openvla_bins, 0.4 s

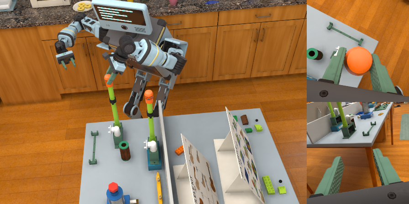R -537 -230 2182, 45 68 -58, -89 34 -30, 48. L -222 -113 1665, -49 73 48, -33 -66 68, 38. Base. Camera 1514, -5 -70 -71

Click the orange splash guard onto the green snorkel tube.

128 128 128 128 128 128 112 128 133 133 128 128 128 0 128 128 128
